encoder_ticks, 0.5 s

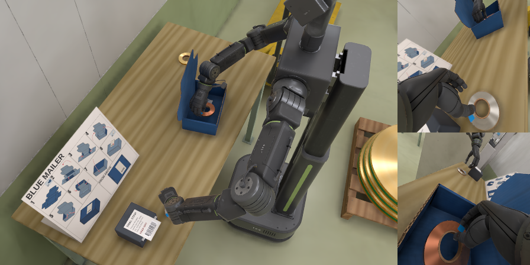R joints 37 27 -68 99 60 -53 -20, 408 29 57, -5 5 -100, 21 98 4, 14, tips 14 22 104, 15 49 104, 3 47 106, -11 44 102, -23 46 92. L joints 21 89 -64 87 151 -36 -94, 364 473 76, -1 -6 -100, -71 70 -4, 38, tips 13 -14 104, 18 -64 106, 3 -65 105, -10 -65 102, -23 -67 92. Torso joints 810. Base. Camera 113 932 1328, 18 -52 -83, -94 -33 1
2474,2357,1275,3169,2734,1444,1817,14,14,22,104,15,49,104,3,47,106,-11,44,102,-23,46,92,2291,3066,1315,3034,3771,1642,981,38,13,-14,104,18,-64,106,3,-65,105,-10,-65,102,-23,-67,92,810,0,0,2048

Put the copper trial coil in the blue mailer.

2445,2339,1260,3092,2738,1501,1756,0,13,57,87,17,34,97,4,29,95,-10,40,100,-23,46,92,2291,3064,1315,3033,3771,1641,980,38,13,-14,105,18,-64,106,3,-65,105,-10,-66,102,-23,-67,92,810,0,0,2048
